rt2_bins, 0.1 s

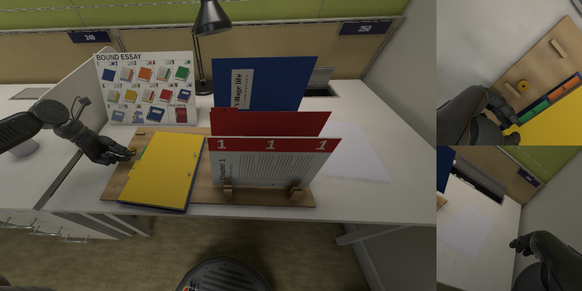R 369 -477 385, 0 0 -100, 100 0 0, 96, tips 15 -12 123, 21 106 124, 4 106 125, -13 107 122, -28 104 102. L 419 421 65, 9 -88 -46, 2 -46 89, 11, tips 15 -34 124, 23 -59 126, 7 -60 125, -10 -40 65, -21 -39 59. Base. Head 13 40. Camera 163 19 498, 62 17 -76, 22 -98 -4

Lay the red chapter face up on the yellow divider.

0 128 128 128 128 128 128 0 128 128 128 128 128 128 128 128 128 128 128 128 128 128 128 128 129 138 130 128 127 218 128 129 129 128 127 128 128 127 129 128 128 128 128 128 128 128 128 128 128 128
